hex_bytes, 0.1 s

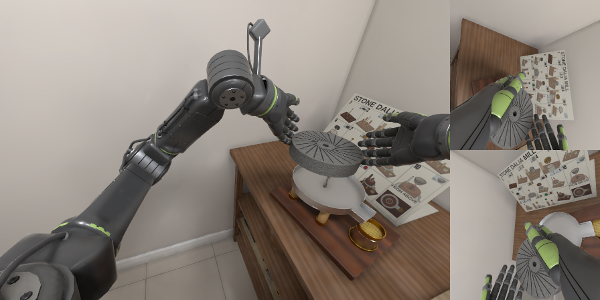R 243 166 320, -67 17 72, 63 63 45, 28, tips 56 104 74, 27 144 96, 4 150 106, -17 145 97, -39 123 86. L 201 164 343, 97 17 -15, -1 -63 -78, 30, tips 55 -104 74, 26 -144 97, 4 -153 102, -18 -145 97, -40 -123 85. Base. Head 28 36. Camera 524, 0 58 81, 100 0 0

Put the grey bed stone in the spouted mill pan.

8158107F9800800800B4D8008008008008008008008008008008008008008008008087FC80C800800800B19800800800800800800800800800800800800800800800800800800800800
